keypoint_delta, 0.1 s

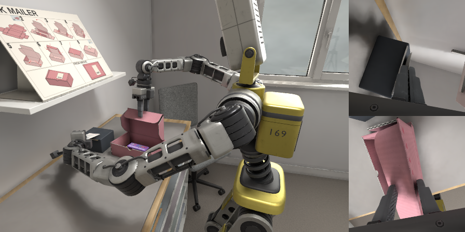R -139 344 897, -6 99 -12, 43 13 89, 34. L -395 440 825, -23 21 95, -4 -98 20, 0. Base. Camera 543, 0 37 93, 100 -1 0

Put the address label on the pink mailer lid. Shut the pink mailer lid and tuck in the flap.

R476510452522513544518493536 L492479474500506500500497502 B500500500
